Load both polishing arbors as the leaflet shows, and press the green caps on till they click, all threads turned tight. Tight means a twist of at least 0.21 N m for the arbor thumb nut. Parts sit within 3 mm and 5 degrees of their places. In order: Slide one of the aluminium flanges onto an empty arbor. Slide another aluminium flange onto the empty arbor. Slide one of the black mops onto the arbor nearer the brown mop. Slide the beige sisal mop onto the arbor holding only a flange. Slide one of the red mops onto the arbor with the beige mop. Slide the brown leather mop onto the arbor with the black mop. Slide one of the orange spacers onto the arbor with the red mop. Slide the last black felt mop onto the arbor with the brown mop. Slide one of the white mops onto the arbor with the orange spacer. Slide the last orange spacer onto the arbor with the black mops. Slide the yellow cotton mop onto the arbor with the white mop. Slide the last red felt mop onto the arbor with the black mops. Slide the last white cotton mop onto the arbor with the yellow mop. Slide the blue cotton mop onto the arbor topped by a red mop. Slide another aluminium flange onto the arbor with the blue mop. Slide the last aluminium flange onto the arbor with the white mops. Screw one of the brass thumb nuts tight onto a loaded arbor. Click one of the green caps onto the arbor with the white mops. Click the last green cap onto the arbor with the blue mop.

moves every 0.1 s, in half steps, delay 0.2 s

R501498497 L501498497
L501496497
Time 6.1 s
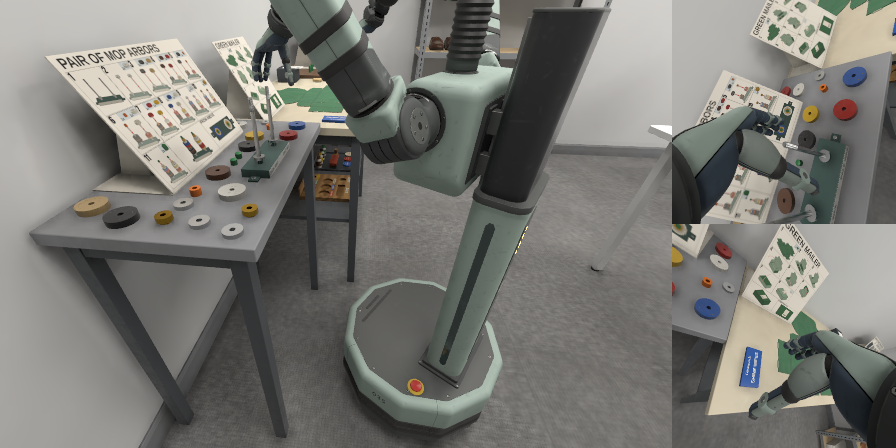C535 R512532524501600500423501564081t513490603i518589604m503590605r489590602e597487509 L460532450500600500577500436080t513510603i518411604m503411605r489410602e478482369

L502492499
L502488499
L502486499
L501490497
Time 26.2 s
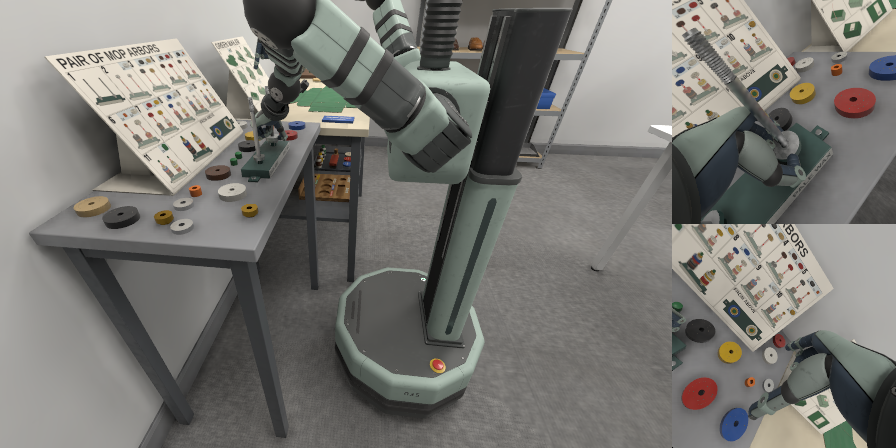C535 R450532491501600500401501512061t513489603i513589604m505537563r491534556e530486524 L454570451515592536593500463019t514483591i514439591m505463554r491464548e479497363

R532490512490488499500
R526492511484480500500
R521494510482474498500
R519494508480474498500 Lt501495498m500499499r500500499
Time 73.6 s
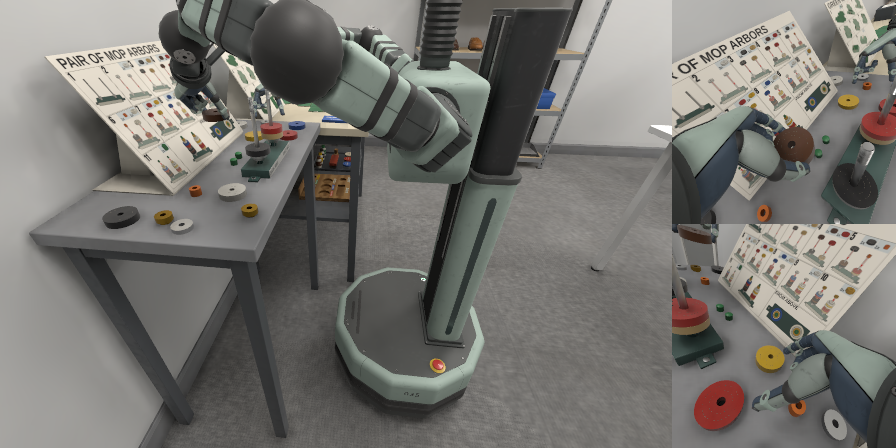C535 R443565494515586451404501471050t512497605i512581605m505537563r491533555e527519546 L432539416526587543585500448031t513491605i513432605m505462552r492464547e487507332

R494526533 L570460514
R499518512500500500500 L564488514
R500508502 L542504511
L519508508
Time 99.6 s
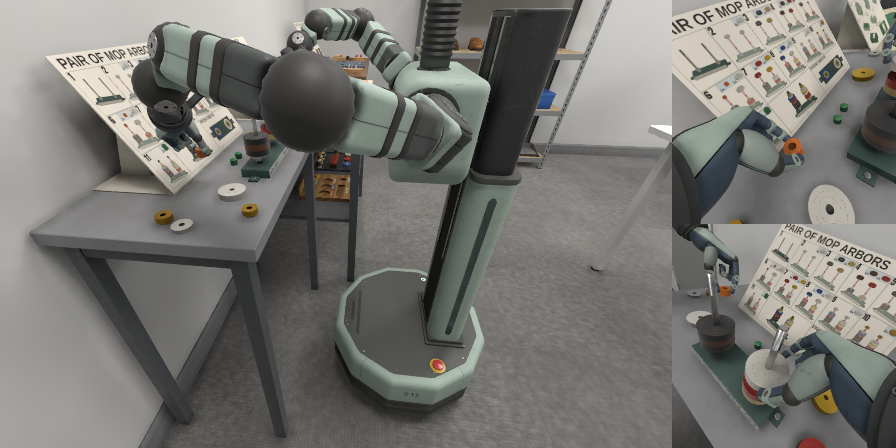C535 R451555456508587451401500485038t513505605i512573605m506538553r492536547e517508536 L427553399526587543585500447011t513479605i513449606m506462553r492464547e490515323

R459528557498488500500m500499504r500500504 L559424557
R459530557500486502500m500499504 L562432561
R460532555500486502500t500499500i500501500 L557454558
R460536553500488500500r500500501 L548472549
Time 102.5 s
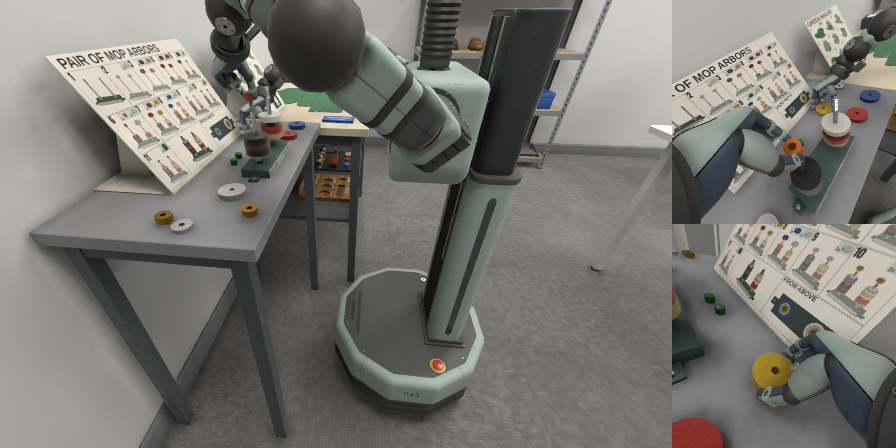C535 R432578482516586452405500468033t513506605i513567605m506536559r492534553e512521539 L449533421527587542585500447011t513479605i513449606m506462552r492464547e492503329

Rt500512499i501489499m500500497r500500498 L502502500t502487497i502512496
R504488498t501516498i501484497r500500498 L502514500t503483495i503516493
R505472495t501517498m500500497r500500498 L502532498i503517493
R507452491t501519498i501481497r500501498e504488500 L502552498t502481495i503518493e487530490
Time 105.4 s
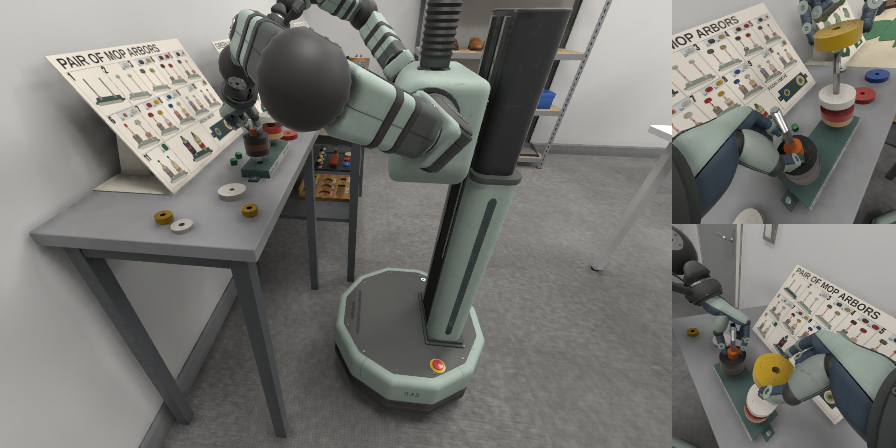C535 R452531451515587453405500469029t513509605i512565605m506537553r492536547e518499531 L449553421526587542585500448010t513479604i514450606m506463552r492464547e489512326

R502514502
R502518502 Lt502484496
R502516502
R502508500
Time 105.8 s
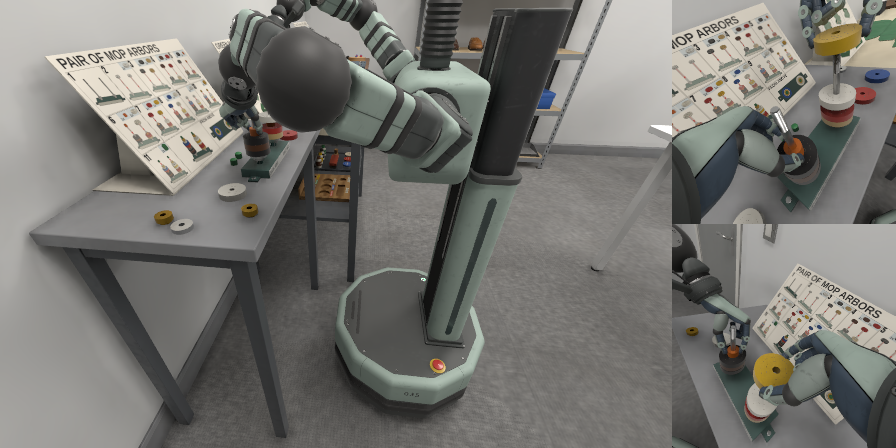C535 R452533451515587453405500469029t512510604i512565605m506537553r492536547e518500531 L449553421526587542585500448010t513479604i514449606m506463552r492464547e489512326

R502504500 Lt502485496i501515494
Lt502486497
Li501514495
R502498500
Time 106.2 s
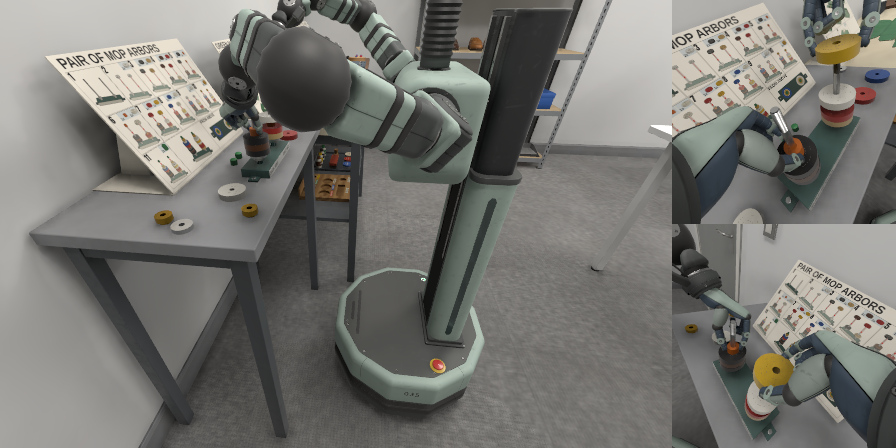C535 R452535452515587453405500469029t512510604i512565605m506537553r492536547e518501532 L449553421526587542585500448010t513479604i514449606m506463552r492464547e489512326

Lt502484496
hold
Lt501486496
hold
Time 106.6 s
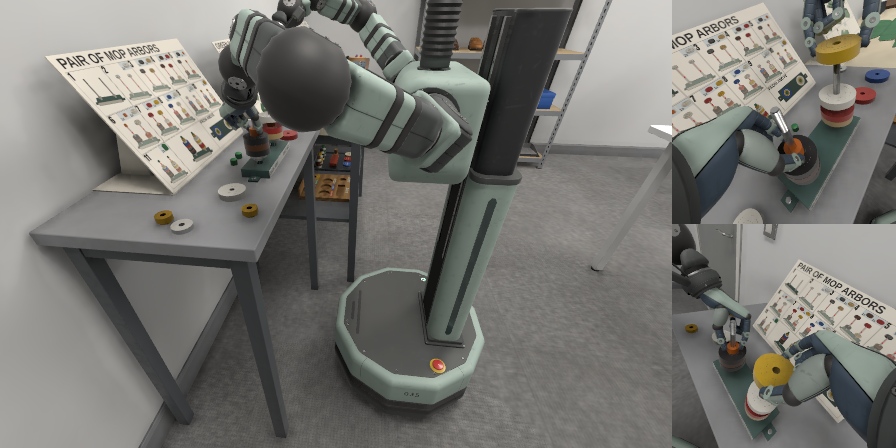C535 R452535452515587453405500469029t512510604i512565605m506537553r492536547e518501532 L449553421526587542585500448010t514479605i513449606m506463552r492464547e489512326

hold
R502514500 Lt501487497
R502530500 Lt501486497
R502542500
R502546500
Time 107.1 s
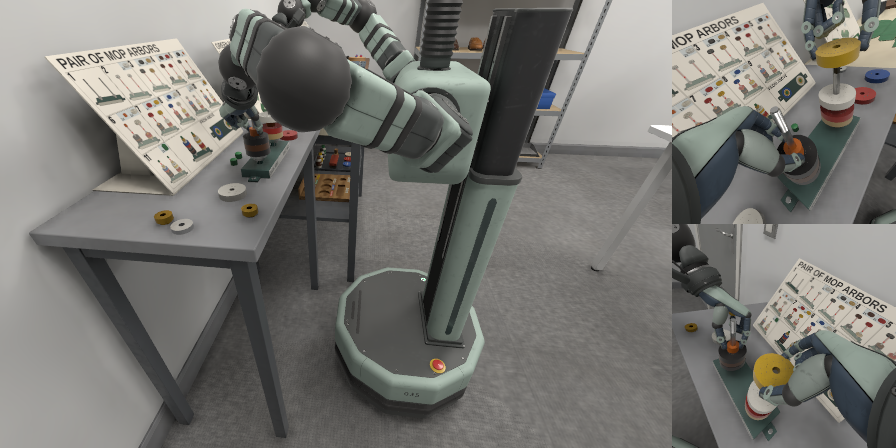C535 R452537452515587453405500469029t512510604i512565605m506537553r492536547e518501532 L449553421526587542585500448010t513479605i513449606m506463552r492464547e489512326

R502548500
R502544500
R502534500
R502520500
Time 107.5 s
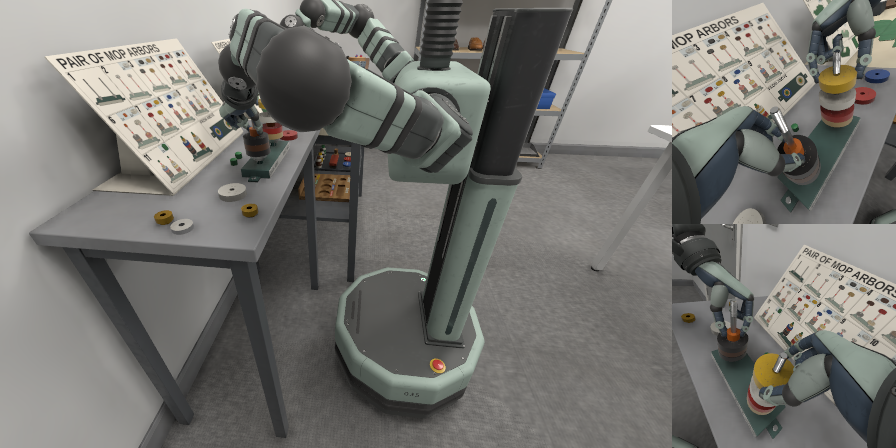C535 R452547452515587453405500469029t512510604i512565605m506537553r492536547e516505534 L449553421526587542585500448010t513479605i513449606m506463552r492464547e489512326

Lt501487497i502513496
hold
Lt501488497i502512496
hold
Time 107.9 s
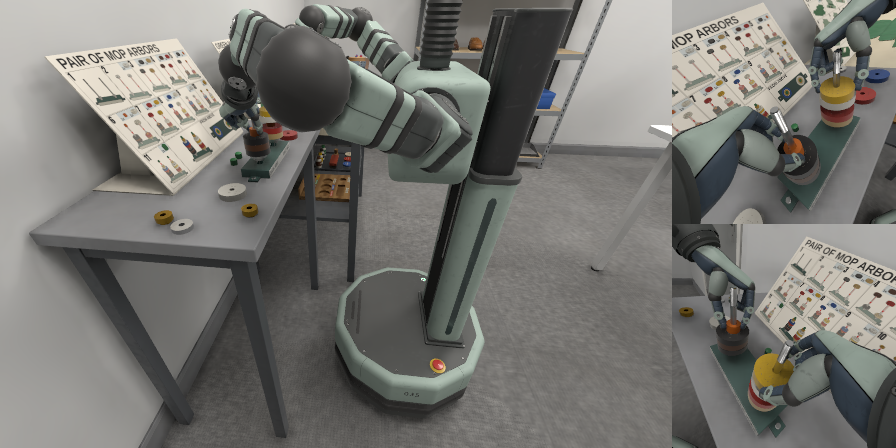C535 R452551452515587453405500469029t512509604i512565605m506537553r492536547e516507534 L449553421526587542585500448010t513479605i513449606m506463552r492464547e489512326

Lt501490498i502511497
R502500500 Lt500490498i501510497
hold
Lt500491498i501509497m500500501
Rt501513499i501487498 Lt500494499i501506498
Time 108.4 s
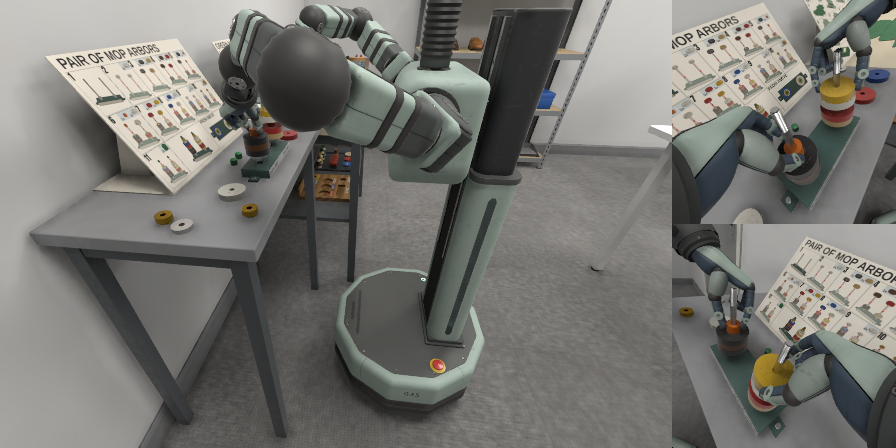C535 R452551452515587453405500469029t512509604i512565605m506537553r492536547e516507534 L449553421526587542585500448011t513479605i513449606m506463552r492464547e489512326

Rt500504500i500496500 L502500500t500498500i500502500
R502500500t500499500i500501500 L502502500t501500500i500499500m500500499
L502500498t501501500m500500499
R500500502 L500498498
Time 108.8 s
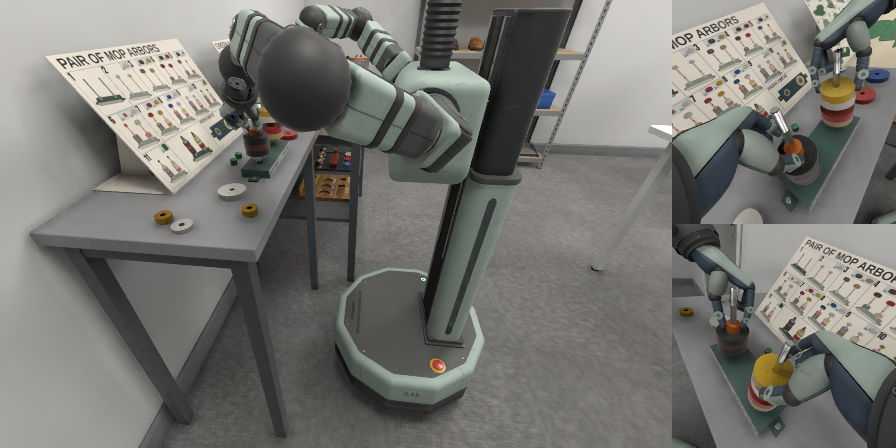C535 R452551452515587453405500469030t512509604i512565606m506537553r492536547e516507534 L449553421526587542585500448011t513480605i513449606m506463553r492464547e489512326

R501496508t500499500i501500500 L497496494t500501500i500499500
R500496516t500498500i500502500 L494494487t500503500i500497500
R502502532t500495500i500508500m500499503r500499502 L490496469t499506499i499492499m500501502r500501502
R506508548t500491499i500512499m500500505r500499504 L486502453t499508499i499489499m500501506r500502505
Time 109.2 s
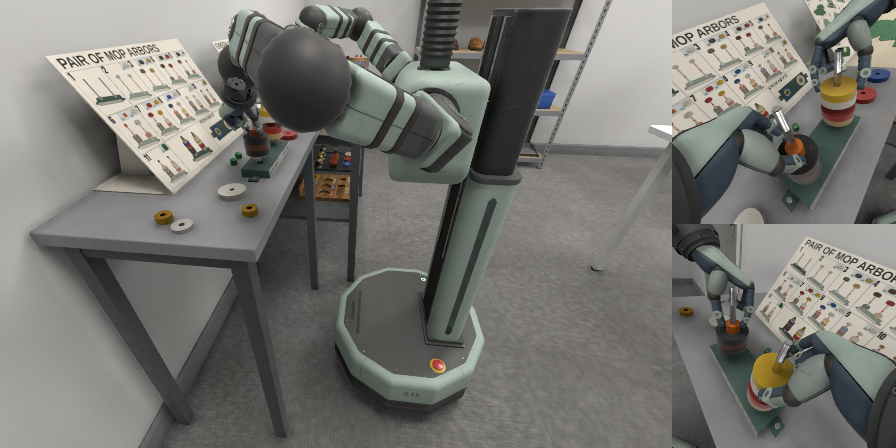C535 R452551452515587453405500469034t512506604i512568606m506537553r492536547e516507535 L448553420526587542585500448014t514481605i513447606m506463552r492464547e489512326

R511518557t500490500i500512499m500500505r500499504 L482514434t500509499i500488499m500500505r500502506
R514528563t500490500i500510500m500500505r500499505 L478526418t500510500i500488500m500500505r500501505
R516536563t501493500i500508500m500500504r500499504 L479542408t500510500i501489500m499500505r500500504
R517540560m500500504r500499504 L481554410t500511500i500489500
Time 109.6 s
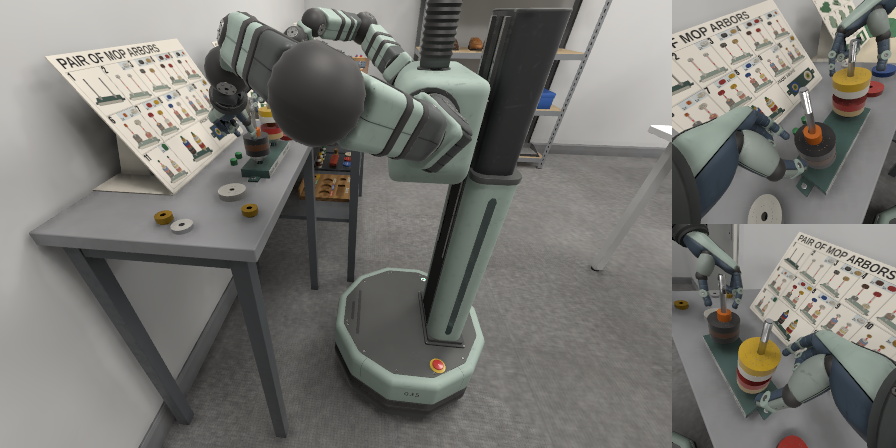C535 R453553461515587452405500469047t512499604i513579605m506537557r492535550e521510540 L445554411525587543585501448025t513489604i512437605m506464557r492466551e493515320

R517542558 L486558431t500511500i500489500m500500503
R517544554500498500500 L491554457t500512499i500489500
R516548550 L498540480t500509499i500490500m500500501e501524494
R513548545t500501500 L501522492t500505499
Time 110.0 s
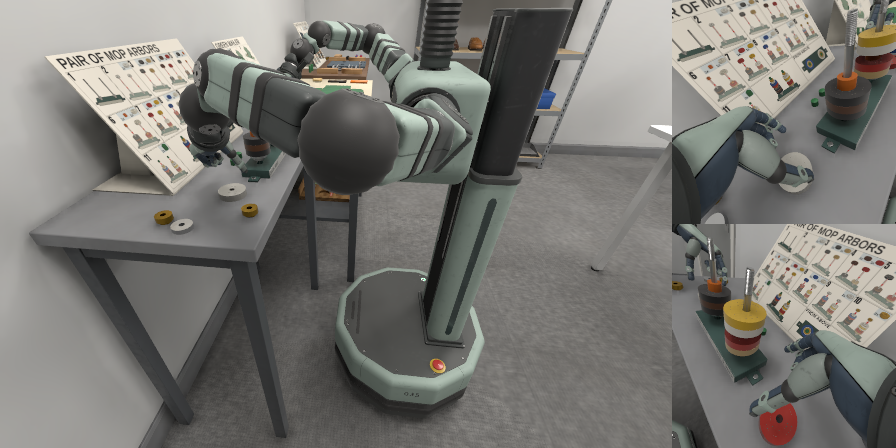C535 R456561474515587452405500469057t513492604i513585605m506537562r492534555e529519546 L441564393525587543585501448045t513501604i512423605m505464561r492466555e500523312

R510534529 L502508500t500501500
R505520511 Lt500499501
R502508502 Lt500498501
hold
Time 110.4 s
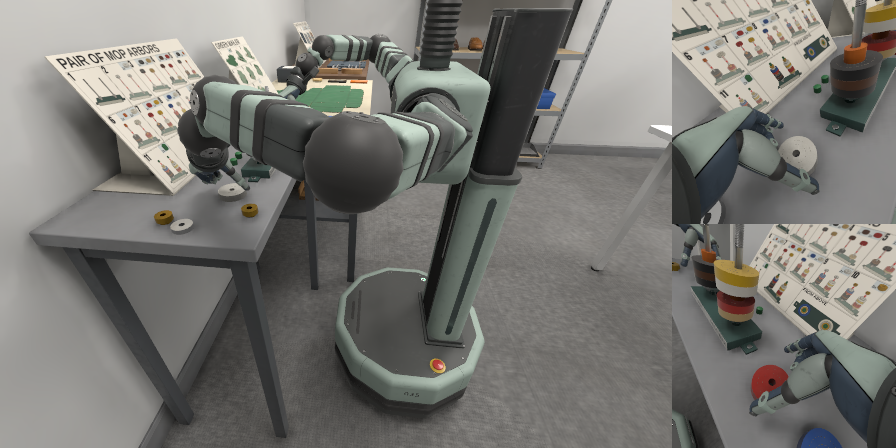C535 R459571483516586452405500468056t513493604i513585605m506537562r492533555e535525550 L440570391525587543585501448058t513510603i513415605m505464562r492466555e500527311

hold
R502498500
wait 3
R502514500t500505500i500497500 L502514500t500495500i500503500
R502528500t500509500i500494500 L502530500t500492500i500506500
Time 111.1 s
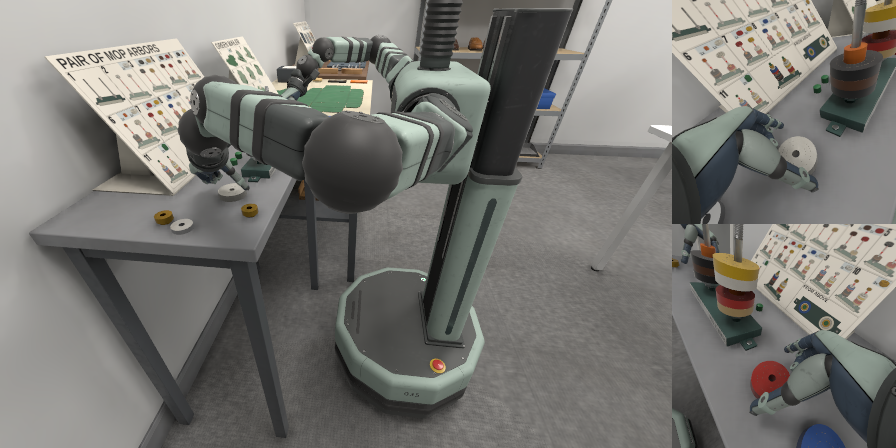C535 R459572484516587452405500468056t513493604i513585605m506537562r492533555e535526550 L440570391525587543585501448055t513508604i513415605m505464562r492466555e500527311

R502528500t500512500i500491500 L502530500t500489500i500509500
R502520500t500512500i500493499 L502520498t500489500i500507499
Rt500511500 L502508498t500489500
Rt500506500i500496499 L502502500t500493500i500504499
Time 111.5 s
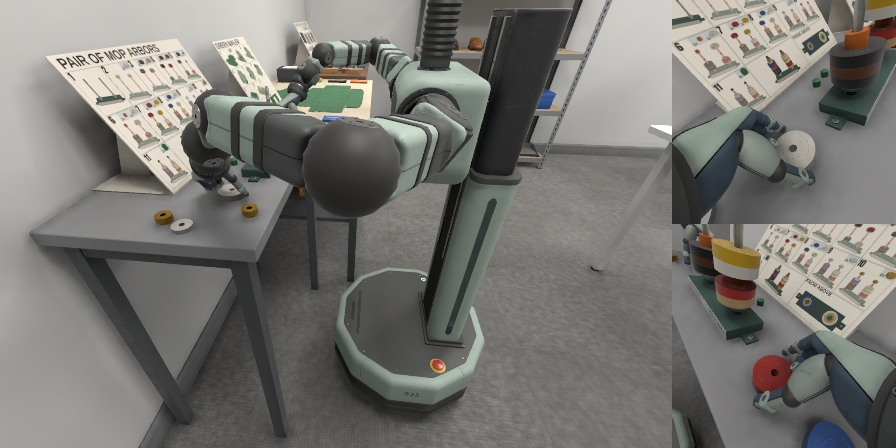C535 R459576484516587453405500468044t513501604i513578607m506537562r492533555e535527550 L440575391526587543585501448044t513500604i513422607m505464562r492466555e500528311

Rt500505500i500494499 Lt500495500i500506500
Rt500501500i500498500 Lt500499500i500502500
Rt500506500i500495500m500500499r500500499 Lt500494500i500506500m500500499r500500499
Rt501511499i501492500m500500497r500500497 Lt500490500i501509500m500500497r500500497
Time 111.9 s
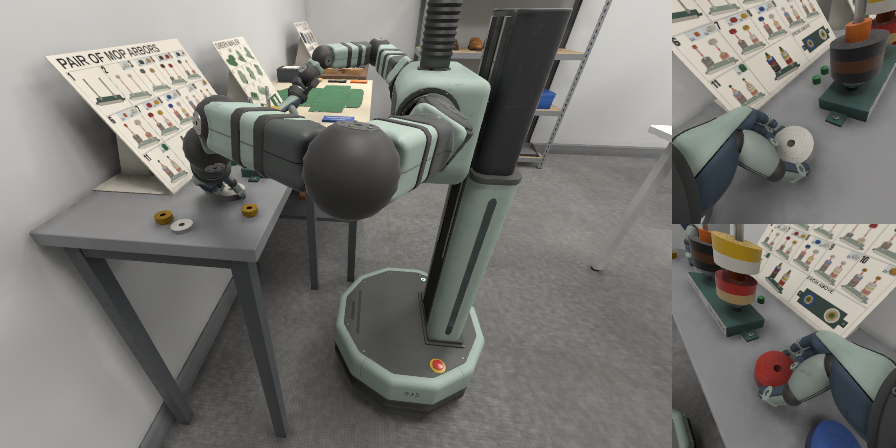C535 R459578484516587452405500468033t513509604i513572605m506537562r492533555e535527550 L440576391525587543585501448033t513492604i513427605m505464562r492466555e500529311

hold
Rt500511499i501489500m500500497 Lt500489499i501510499m500500497
Rm500500497r500500498 Lm500500497r500500498
Ri500489499r500500498 Lr500500498
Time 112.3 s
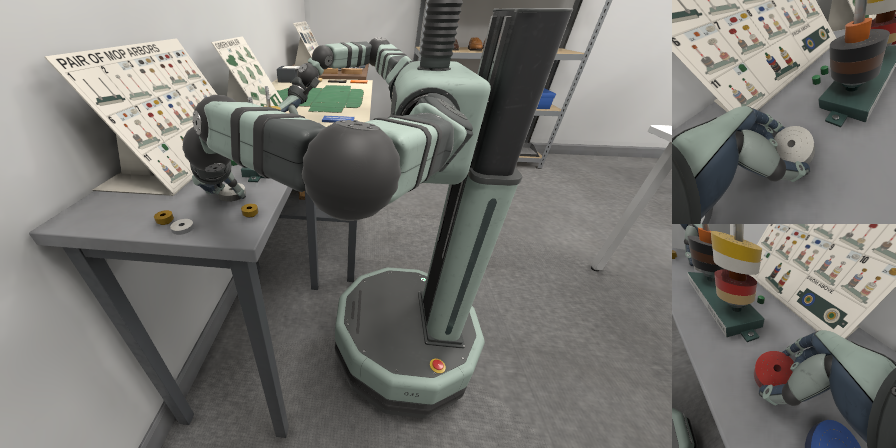C535 R459578484516587452405500468031t513511604i513572605m506537560r492534553e535527550 L440576391525587543585501448032t513491605i513429606m505464560r492466553e500529311

R502498500m500500497r500500498 Lm500500497r500500498
R502488500
R502474500t501511499m500500498r500500498 Lm500500497r500500498
R502454496i501491500m500500498e496490497
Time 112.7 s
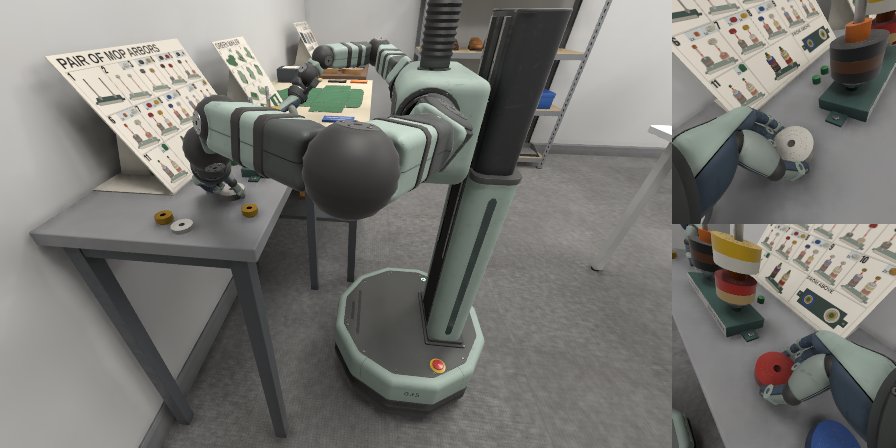C535 R459578484516587452405500468030t513511604i512570605m506537557r492534551e535527550 L440576391525587543585501448030t513490605i513430605m505464557r492466551e500529311

R501434492e493480493
R498418484m500500498r500501498e489468489 Lm500499498r500499498
R497404476e482460484
R496400466
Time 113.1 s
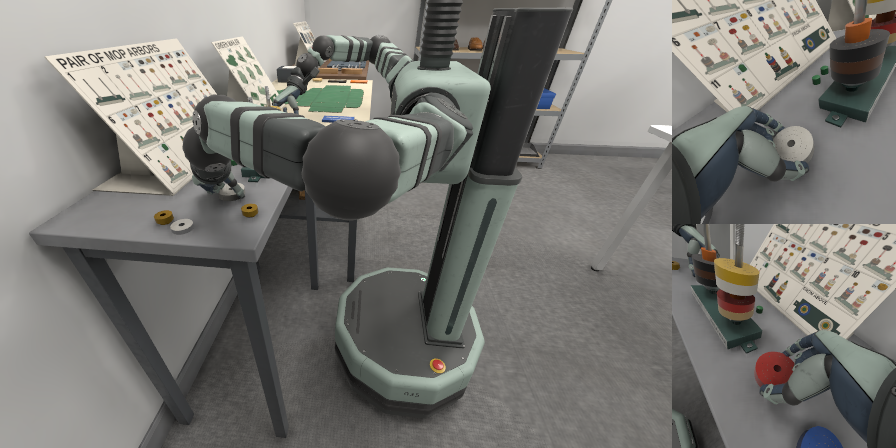C535 R459569483516587452405500468029t513512604i512570605m506537554r492534549e535525549 L440576391525587543585501448030t513489605i513430605m505464554r492466549e500528311

R497404458500500498500
R494410448t501509499i501490499m500501499r500501499
R493414440
R492422432
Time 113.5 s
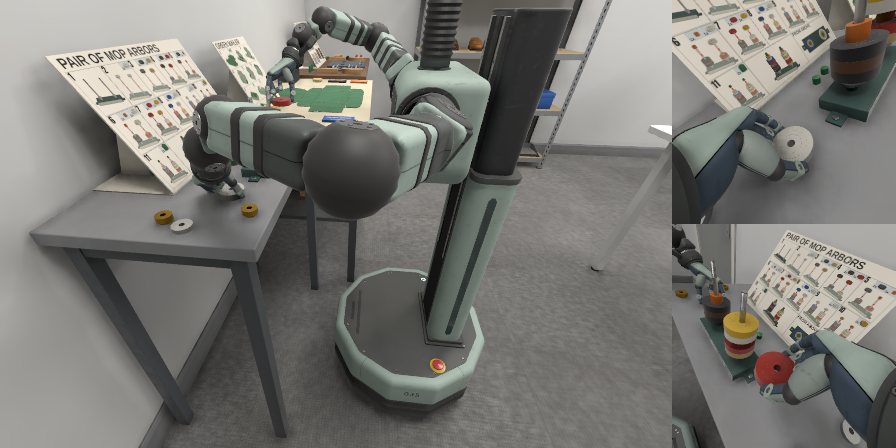C535 R457549476516587452405500468029t513512604i513570605m506537553r492535548e531515545 L440576391525587543585501448030t513489605i513430605m505463553r492465547e500528311

R489430427
R488440419
R487450411
R488466405
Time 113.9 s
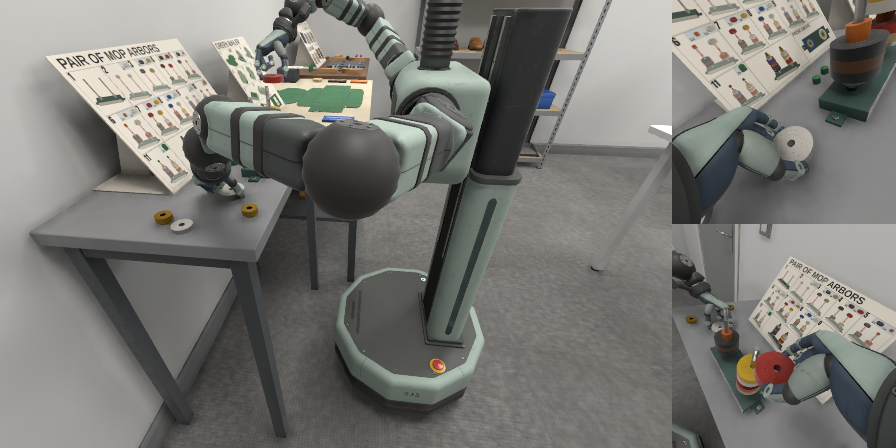C535 R455532462516587453405501468030t513512604i513570605m506538552r492535547e524503536 L440576391525587543585501448030t513489605i513430605m505463553r492465547e500528311

R486482401
R486500401e450480436
R488516405e448490440
R492528418
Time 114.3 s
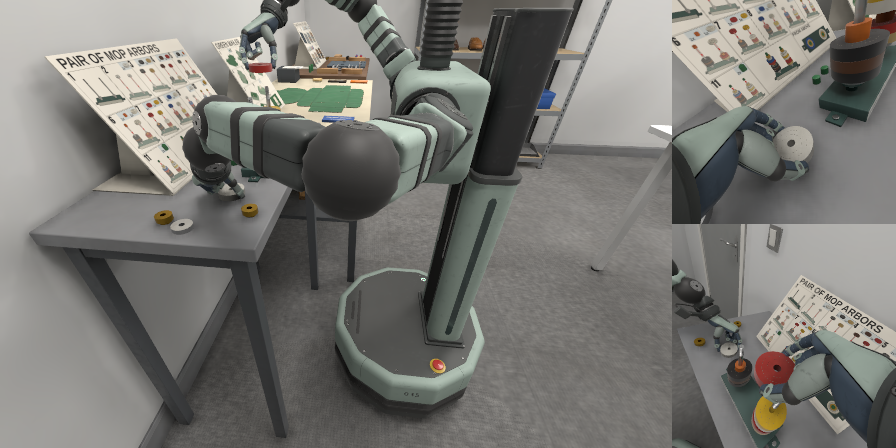C535 R452524442516587453405501468029t513512604i513570605m506538552r492535547e515493523 L440576391525587543585501448030t513489605i513430605m505463553r492465547e500528311

R497530438
R502524464
R504514483
R503506496
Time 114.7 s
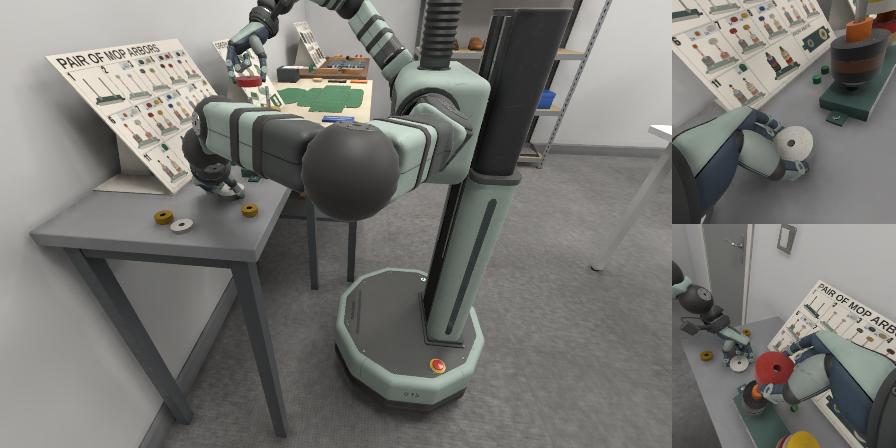C535 R449529424516587453405501468029t513512604i513570605m506538552r492535547e506492512 L440576390525587543585501448030t513489605i513430605m505463553r492465547e500528311

hold
hold
hold
hold
hold
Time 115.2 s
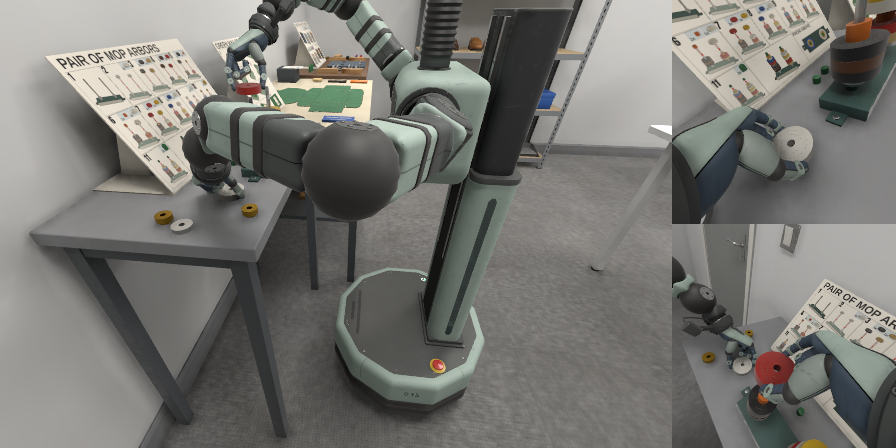C535 R449531422516587453405500468029t513512604i513570605m506538552r492535547e505492511 L440576390525587543585501448030t513489604i513430605m505463553r492465547e500528311

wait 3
R502500504
hold
R502498504
Lt501491499i500509500r500499499
hold
R502500502
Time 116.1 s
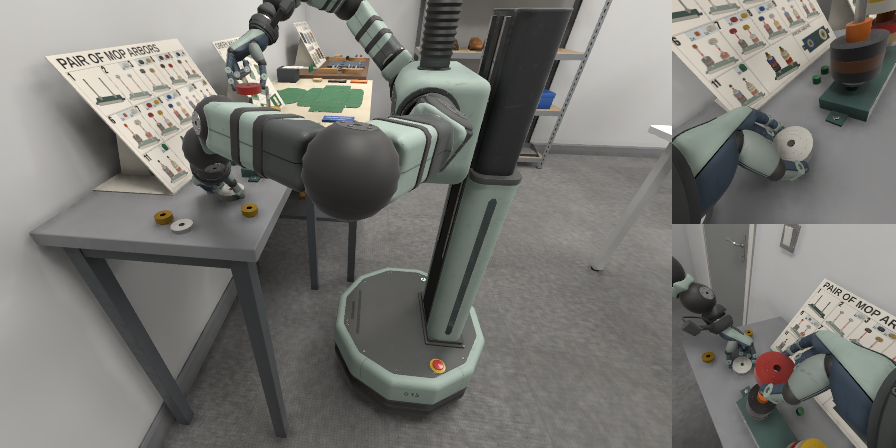C535 R449531422516587453405500468029t513512604i513570605m506538552r492535547e505492511 L440576390526587543585501448030t513489604i513430605m505463553r492465547e500528311

R502506502
R502514502
R502518502
R502516502
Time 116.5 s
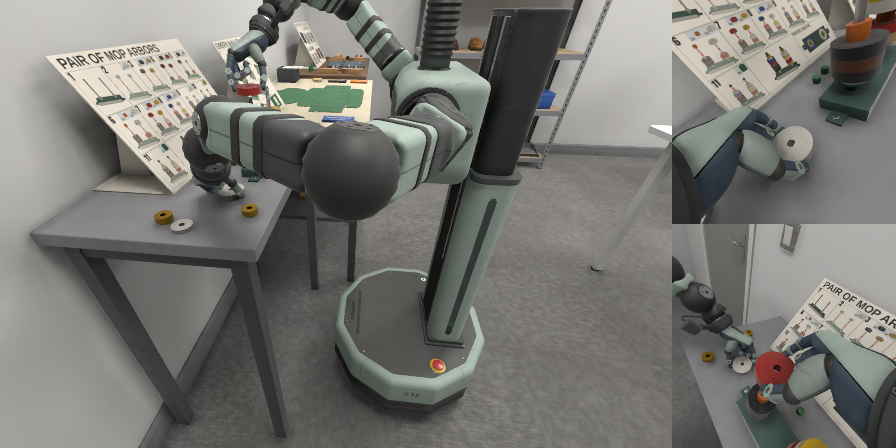C535 R449532422516587453405500468029t513512604i513570605m506538552r492535547e505492511 L440576390525587543585501448030t513489604i512430605m505463553r492464546e500528311

R502510502
hold
hold
hold
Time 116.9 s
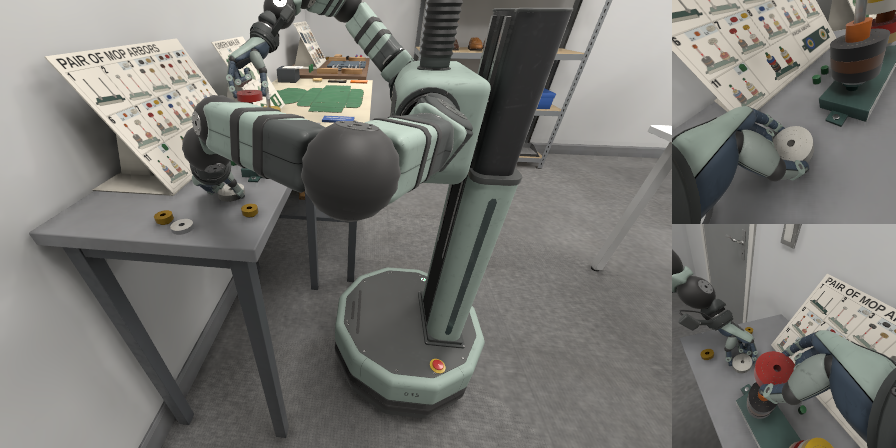C535 R449535422516587453405500468029t513512604i513570605m506538552r492535547e504493512 L440576390525587543585501448030t513489604i512430605m505463553r492464546e500528311

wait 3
R502514502t501515498i501486499m500500501r500501500
R502530502t501517497i501483498
R502542502t501519497i501482498
R502546502
R502548502m500500499
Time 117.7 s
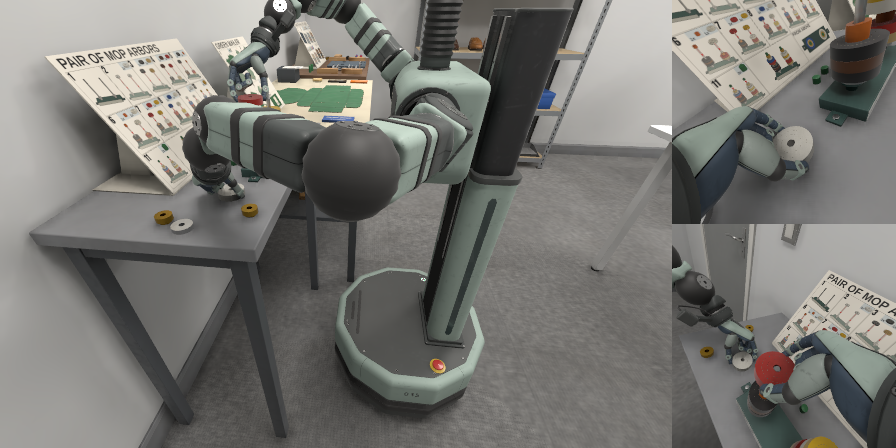C535 R449538422516587453405500469029t513512604i513570605m506538553r492536547e503494512 L440576390525587543585501448030t513489604i512430605m505463553r492464546e500528311

R502556502
R502540500
R502518502
hold
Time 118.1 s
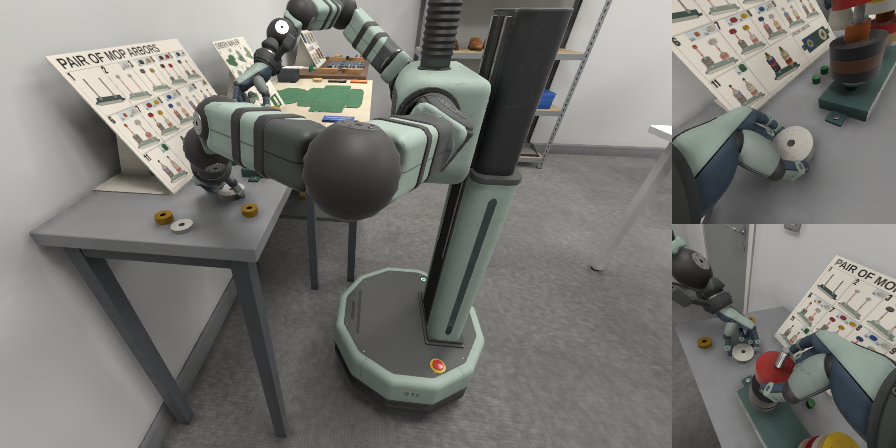C535 R450549422516587453405501468028t514513605i512569605m506538553r492536547e501498513 L440576391525587543585501448030t513489604i512430605m505463553r492464546e500528311

hold
hold
hold
Lt499491499
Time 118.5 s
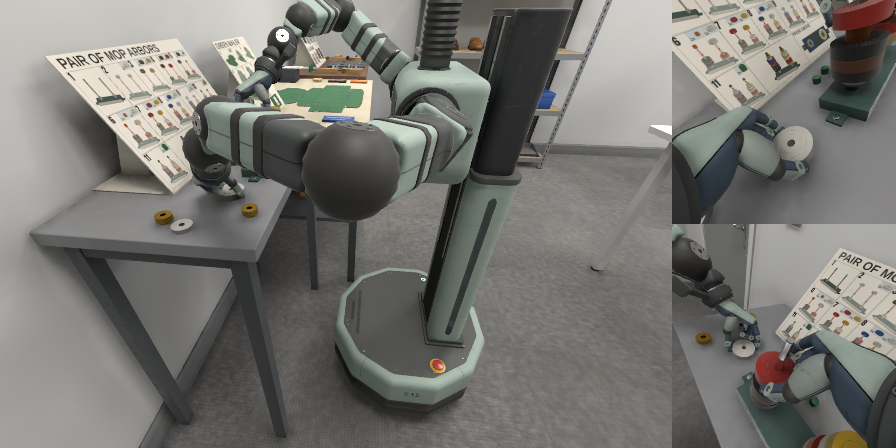C535 R450551422516587453405500468028t513513605i512569605m506538552r492536547e500499513 L440576390525587543585501448030t513489604i512430605m505463553r492464546e500528311

hold
Rt499518496
hold
Rt500513498i502487499 L502496502
R502500502t501504500i501495500 L502488502
R500502502t501500500i500501500 L502474504500500500500
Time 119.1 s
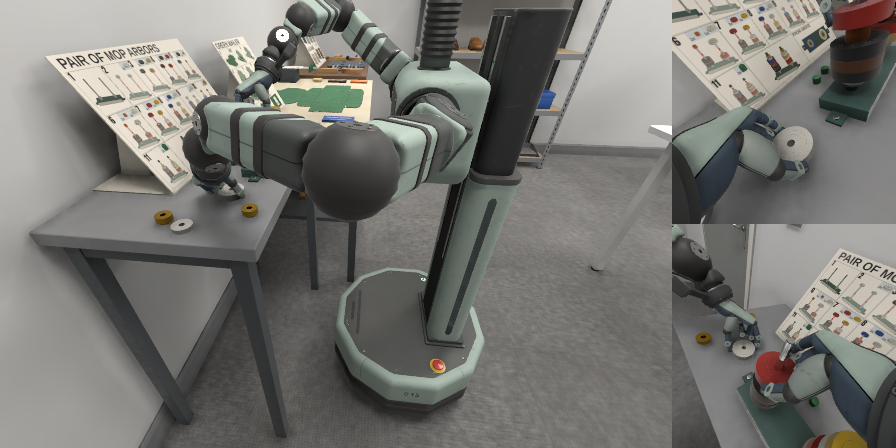C535 R450551422516587453405500468027t512513604i512569605m506538552r492536547e500499513 L440576390525587543585501448030t513489604i512430605m505463553r492464546e500528311

Rt501499500e494508501 L501452506
R502496504i499501500 L501434508
R501492508t501500500 L504416516
R501486510t500498500i500502500 L505404524
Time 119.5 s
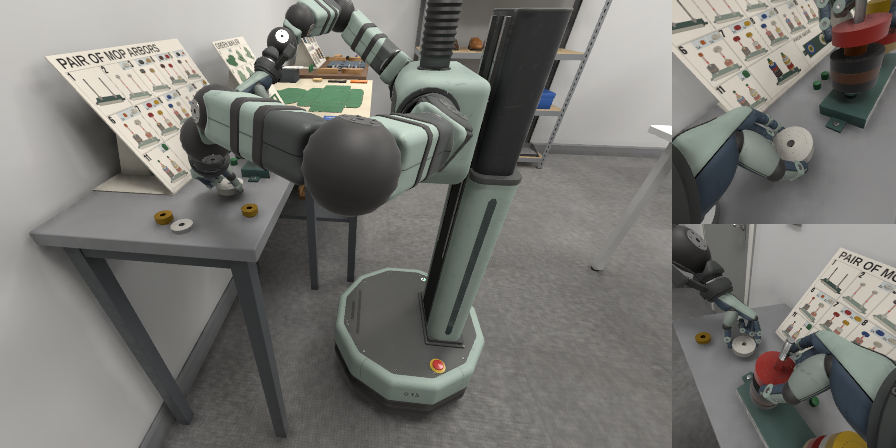C535 R449552422516587453405500468031t513511605i513571605m506538552r492536547e500500514 L440571391526587543585501448030t512489604i512430605m505463553r492464546e500527311

R501474522t500492500i500506500m500499503r500499502 L508402533
R501462538t499488499i500511499m500499505r500498505 L509404541
R503454560t499488499i500512499r500498506 L512410549e480456535
R508454580t499489500i500510499m500500505r500498505 L513412557
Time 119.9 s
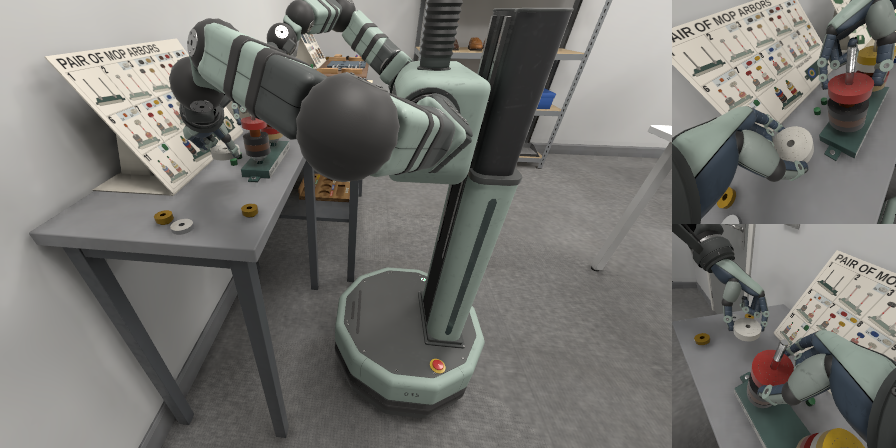C535 R449549424516587453405500468035t514508605i512573606m506538553r492536547e501499515 L441552395526587543585501448030t512489604i512430605m505463553r492464546e499518315

R513464591t500492500m500500505r500499504 L514422567
R516474597r500500503 L515428575
R518486601i500499501m500500503 L518440582502502500500
R518498603e549534557 L521452586
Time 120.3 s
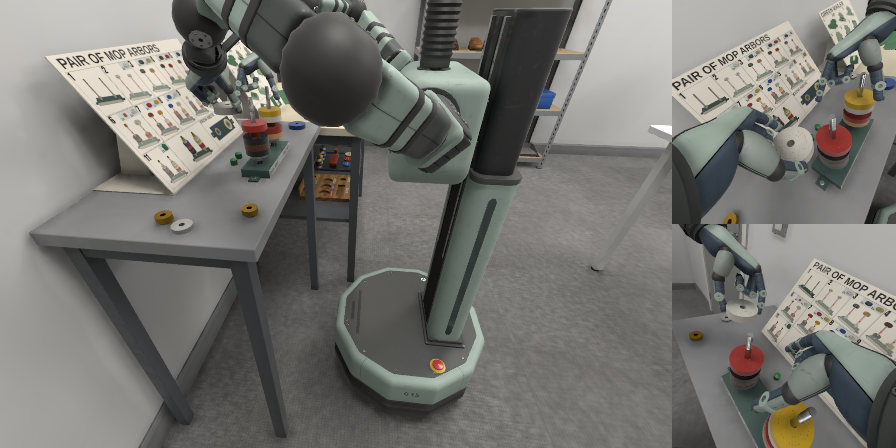C535 R450540440516586452405500469056t512493604i512587604m506537559r492534553e511499525 L443534406526587543585500448030t512489604i512430605m505463553r492464546e495508323

R518510601e549540553 L521466592
R520518598e548542549 L524480596
R520526596 L524500598
R519532594 L525516594
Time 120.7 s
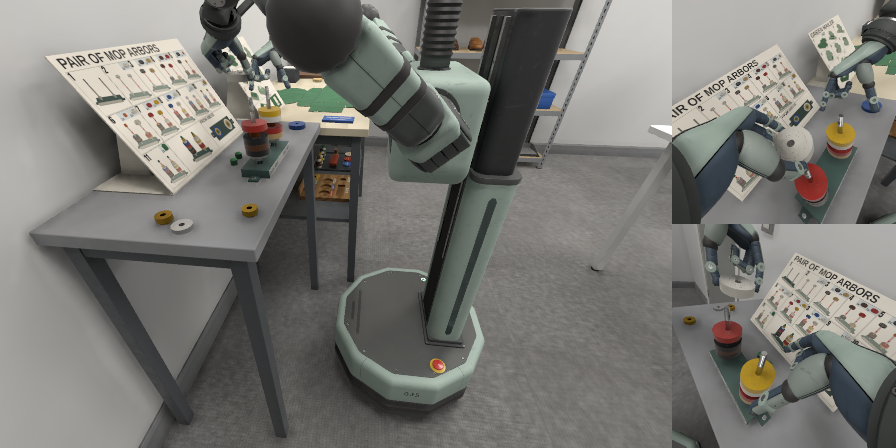C535 R454539461516586452405500469057t513492604i512586605m506537562r492534555e522506538 L447524425526587543585500447030t512489604i512430606m505463553r492464546e491499335

R519540590 L522528578e472500554
R519546586 L519530558e475508541
R518552582 L512526535
R520556578502502502500 L508514515
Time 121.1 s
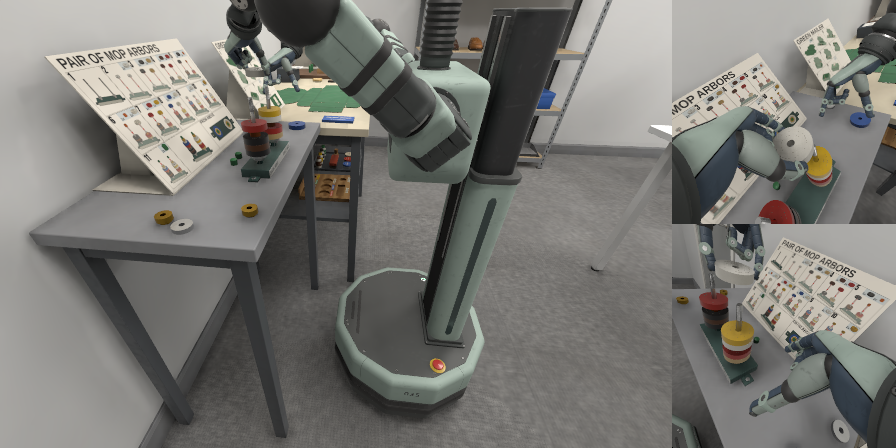C535 R458546482516586452405500468057t513492604i512586605m506537562r492534555e533516546 L451526444526587542585500447030t512489604i512430605m505463553r492464546e486495348

R519562574 L504506503
R516566569
R513564555 Lt502492499
R509558539
